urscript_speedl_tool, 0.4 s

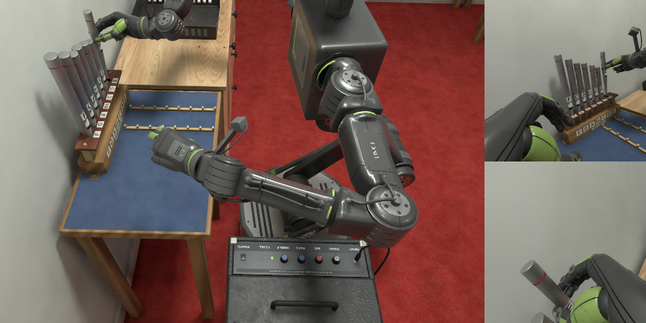R -407 650 963, -86 29 -42, -43 0 90, 16, tips 15 32 124, 23 62 125, 7 63 125, -10 42 56, -22 42 51. L -147 663 570, -21 77 61, 86 44 -27, 36, tips 15 -21 124, 24 -73 125, 6 -72 126, -10 -40 66, -21 -39 59. Base. Camera 1717, 1 79 62, 100 -1 0

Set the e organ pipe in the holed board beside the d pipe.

speedl(in_tool([-0.019, -0.003, 0.008, -0.04, -0.01, 0.01]), a=5) # right
rq_move(252) # right
set_thumb([0.000, 0.000, 0.000]) # right
set_index([0.000, 0.000, 0.000]) # right
set_middle([0.000, 0.000, 0.000]) # right
set_ring([0.000, 0.000, 0.000]) # right
set_little([0.000, 0.000, 0.000]) # right
speedl(in_tool([-0.001, 0.000, 0.000, 0.00, 0.00, 0.00]), a=5) # left
rq_move(159) # left
set_thumb([0.000, 0.000, 0.000]) # left
set_index([0.000, 0.000, 0.000]) # left
set_middle([0.000, 0.000, 0.000]) # left
set_ring([0.000, 0.000, 0.000]) # left
set_little([0.000, 0.000, 0.000]) # left
set_base([0.000, 0.000, 0.000])
